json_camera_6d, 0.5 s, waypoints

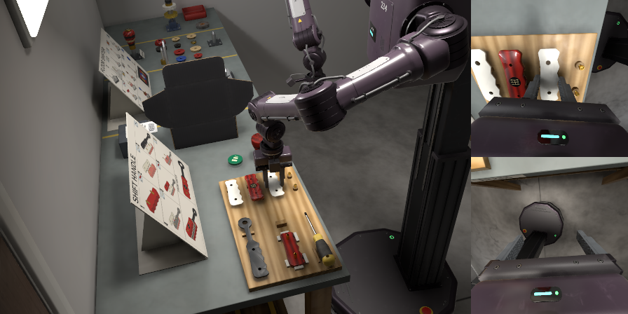R 287 -142 1616, 12 87 47, -23 -44 87, 110. L 121 79 1439, 10 78 62, 99 -14 1, 37. Base. Camera 1851, -10 -78 -62
{"right": {"position": [0.287, -0.142, 1.616], "rotation": [-0.966, 0.209, -0.149, -0.229, -0.437, 0.870], "gripper": 0.110}, "left": {"position": [0.121, 0.079, 1.439], "rotation": [-0.098, -0.609, 0.787, 0.990, -0.140, 0.015], "gripper": 0.037}, "base": [0.000, 0.000, 0.000]}

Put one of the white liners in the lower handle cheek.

{"right": {"position": [0.286, -0.142, 1.616], "rotation": [-0.966, 0.209, -0.149, -0.229, -0.437, 0.870], "gripper": 0.110}, "left": {"position": [0.120, 0.067, 1.394], "rotation": [-0.098, -0.609, 0.787, 0.990, -0.140, 0.015], "gripper": 0.026}, "base": [0.000, 0.000, 0.000]}
